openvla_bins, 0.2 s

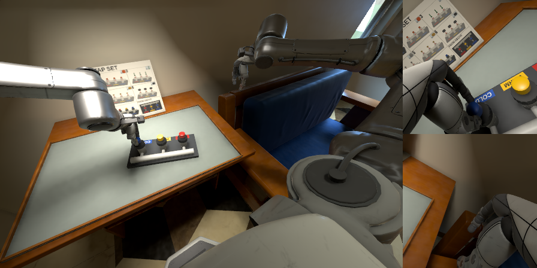R 168 -227 621, 0 71 70, -24 -68 69, 29, tips 14 20 134, 17 82 135, 7 47 80, -11 43 71. L -260 18 538, 0 71 70, 27 68 -68, 13, tips 15 -29 134, 17 -69 136, 7 -49 67, -11 -47 60. Base. Camera 502, 0 -71 -70

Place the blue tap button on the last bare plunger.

128 128 128 128 128 128 70 128 128 128 128 128 128 128 128 128 128 128 128 128 128 128 128 128 128 34 128 129 128 127 126 128 128 128 128 128 128 128 128 128 128
